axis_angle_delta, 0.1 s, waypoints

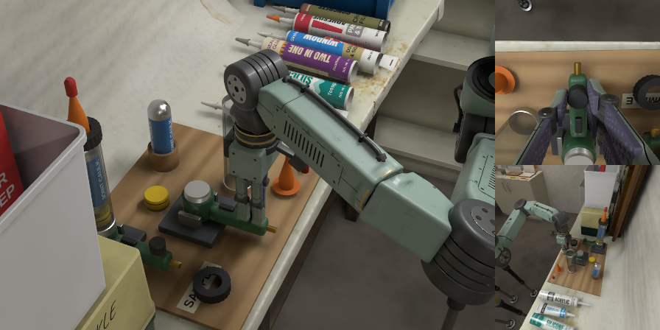R 611 32 83, 0 0 -100, 50 87 0, 23. Base. Camera 700 813 877, -7 -74 -67, -100 9 0

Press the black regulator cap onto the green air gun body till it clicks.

position: 0.1 0.0 0.2; rotation: 0.06 -1.00 0.01 0.4; gripper: 0.0
base: 0.0 0.0 0.0
